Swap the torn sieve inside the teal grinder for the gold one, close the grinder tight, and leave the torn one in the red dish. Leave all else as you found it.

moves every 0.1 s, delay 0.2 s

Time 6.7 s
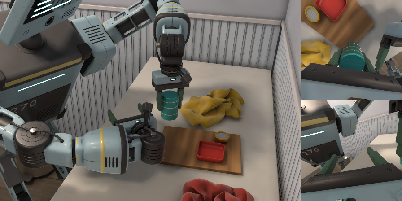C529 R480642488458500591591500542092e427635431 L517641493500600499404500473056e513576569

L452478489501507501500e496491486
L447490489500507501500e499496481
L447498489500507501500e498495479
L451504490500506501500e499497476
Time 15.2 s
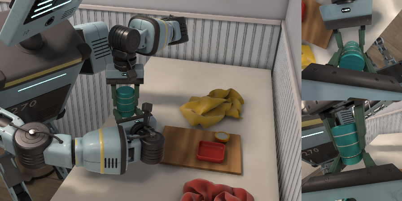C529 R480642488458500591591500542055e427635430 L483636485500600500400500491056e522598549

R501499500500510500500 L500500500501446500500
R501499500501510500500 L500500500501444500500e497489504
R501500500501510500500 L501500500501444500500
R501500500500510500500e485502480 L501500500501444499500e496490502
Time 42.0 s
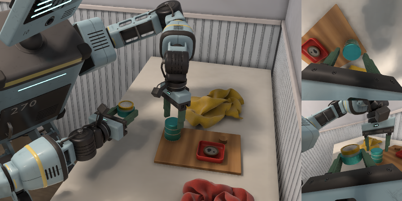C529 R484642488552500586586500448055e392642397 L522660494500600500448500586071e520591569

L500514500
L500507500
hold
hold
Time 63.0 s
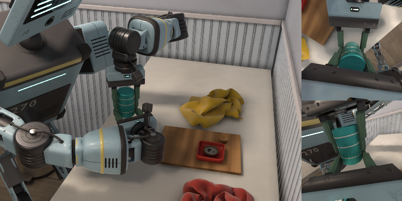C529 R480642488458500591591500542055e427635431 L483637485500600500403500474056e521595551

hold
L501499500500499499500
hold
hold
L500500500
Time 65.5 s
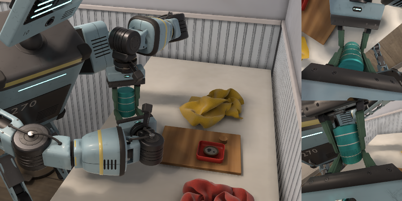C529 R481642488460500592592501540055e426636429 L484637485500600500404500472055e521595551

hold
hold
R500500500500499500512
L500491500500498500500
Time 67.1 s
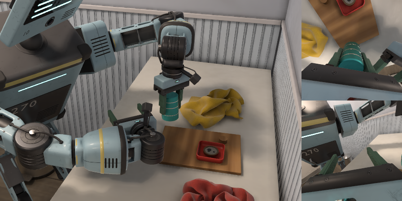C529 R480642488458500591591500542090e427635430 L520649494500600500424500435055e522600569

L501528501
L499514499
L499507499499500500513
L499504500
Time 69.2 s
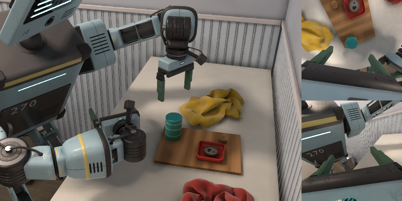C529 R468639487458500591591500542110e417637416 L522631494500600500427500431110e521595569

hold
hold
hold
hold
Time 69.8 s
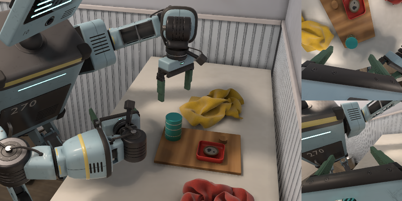C529 R468639487458500591591500542110e417637416 L522631494500600500427500431110e521595569

done
